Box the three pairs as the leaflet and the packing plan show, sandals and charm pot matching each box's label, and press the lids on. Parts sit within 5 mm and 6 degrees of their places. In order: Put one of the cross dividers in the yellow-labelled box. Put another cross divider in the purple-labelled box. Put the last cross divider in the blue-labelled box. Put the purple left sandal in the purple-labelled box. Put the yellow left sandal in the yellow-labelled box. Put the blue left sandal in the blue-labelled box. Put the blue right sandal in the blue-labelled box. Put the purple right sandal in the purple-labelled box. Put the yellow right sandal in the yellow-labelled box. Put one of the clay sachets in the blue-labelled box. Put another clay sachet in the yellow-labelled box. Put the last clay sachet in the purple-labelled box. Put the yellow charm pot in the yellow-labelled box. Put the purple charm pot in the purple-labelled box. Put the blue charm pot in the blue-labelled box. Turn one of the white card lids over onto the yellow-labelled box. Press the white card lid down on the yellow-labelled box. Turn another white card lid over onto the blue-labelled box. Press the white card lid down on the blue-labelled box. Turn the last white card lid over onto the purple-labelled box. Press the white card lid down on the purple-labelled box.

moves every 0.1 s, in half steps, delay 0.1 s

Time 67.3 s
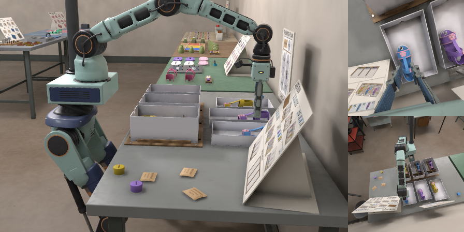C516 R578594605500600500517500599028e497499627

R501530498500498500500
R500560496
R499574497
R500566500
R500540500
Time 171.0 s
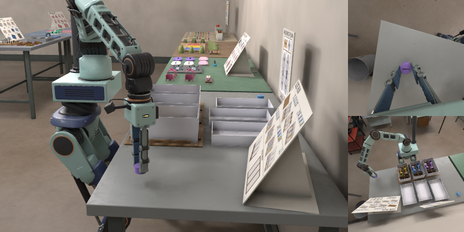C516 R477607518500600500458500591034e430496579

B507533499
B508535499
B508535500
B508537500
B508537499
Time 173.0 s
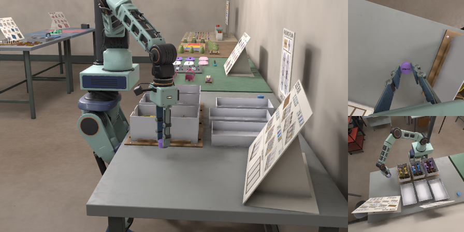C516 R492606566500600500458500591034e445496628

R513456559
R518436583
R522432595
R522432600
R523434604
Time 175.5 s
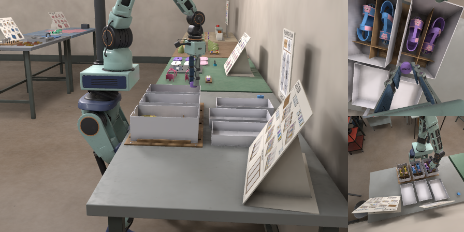C516 R525587709499600500458500591034e466454688

R501500498
hold
hold
hold
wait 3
R500518500
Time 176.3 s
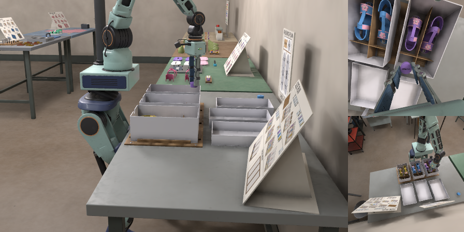C516 R525587709500600500458500591034e467455688

R500536500498500499500
R500548500e538520485
R500552500
R499554497
R501554498
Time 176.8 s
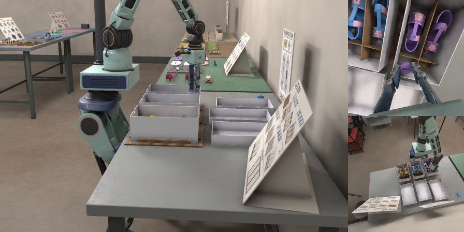C516 R525598709500600500458500591034e475459685

R500552500
R500552500
R498550499
R500548500
R500528500
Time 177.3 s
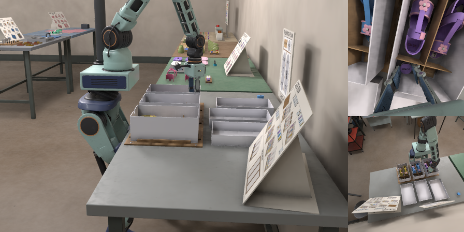C516 R525613709500600500458500591034e487466685

hold
hold
hold
R500500500500498500504
hold
hold
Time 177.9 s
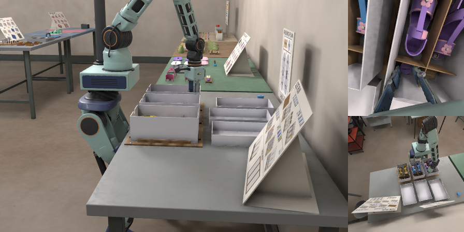C516 R525615709500600500458500591035e490468686

hold
hold
hold
R500472500
R502444501
R500432500500502500500
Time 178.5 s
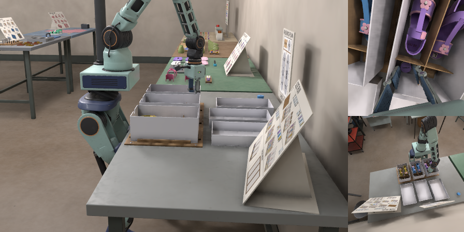C516 R525611709500600500457500590039e488466686

R501432503
R501432503e445472497
R505434504
R524436516
R549446533502500496515
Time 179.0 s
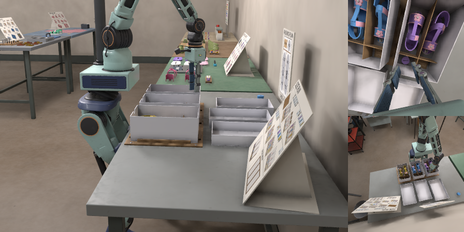C516 R527591711501600500458501591039e472457686

R577470549503500493500
R596490561502500490500
R603502565501500492500
R607502567502500490500
R604502564505502489500e568542514
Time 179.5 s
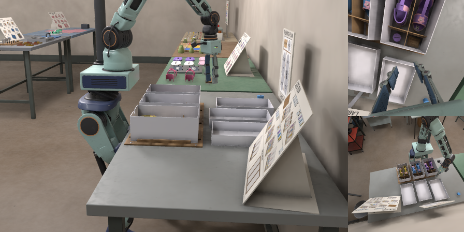C516 R550587725507600501458502591054e483462689

R601502565505502489500e564544517
R605502566505500489500
R601506565505498489500
R601516565505500487500
R602526563505500487500
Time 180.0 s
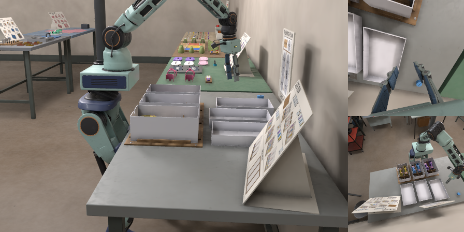C516 R578588743515599505459502591054e501475695

R600536562507500488500
R596544561507500488500
R593552557506500490500
R589556558506498490500
R576552546505498489500
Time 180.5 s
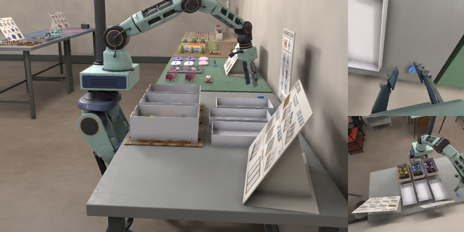C516 R604599759523597510459500591054e517496708

R557540534504500491500
R534522518
R511508505502500496500
hold
hold
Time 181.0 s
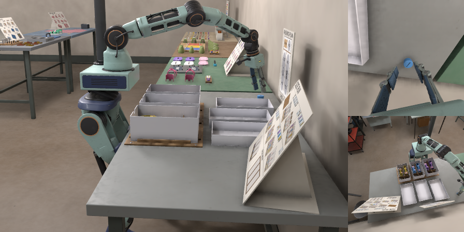C516 R614607765527595512459500591054e523512716

R501508509501500498500
R502518516503498499500
R505530515e506528502
R508536507501500498500e511534505
R511536505e508532507
